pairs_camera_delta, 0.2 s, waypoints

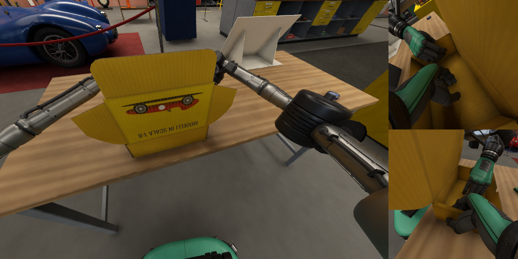R 24 -26 516, 14 93 33, -94 23 -25, 8, tips 21 36 122, 21 58 123, 4 59 123, -12 61 121, -28 63 109. L -127 9 506, -1 80 60, -95 18 -25, 25, tips 15 -27 124, 20 -67 125, 4 -67 125, -13 -68 122, -28 -70 109. Base. Head -9 35. Camera 1193, 4 -66 -75

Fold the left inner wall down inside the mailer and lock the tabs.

R: position x=+2 y=+9 z=+8 rotation rx=-3.7 ry=+1.3 rz=+0.1 grip=-8 thumb thumb_x=-1 thumb_y=+31 thumb_z=-16 index index_x=-1 index_y=-14 index_z=-6 middle middle_x=+0 middle_y=-6 middle_z=-3 ring ring_x=+0 ring_y=-3 ring_z=-1 little little_x=+1 little_y=+0 little_z=+0 | L: position x=-2 y=+7 z=+7 rotation rx=-1.7 ry=-0.4 rz=+0.5 grip=+4 thumb thumb_x=+0 thumb_y=+0 thumb_z=+0 index index_x=-1 index_y=-1 index_z=+0 middle middle_x=+0 middle_y=-6 middle_z=+3 ring ring_x=-1 ring_y=-1 ring_z=+1 little little_x=+0 little_y=+0 little_z=+0 | base forward=+0 left=+0 turn_left=+0.0
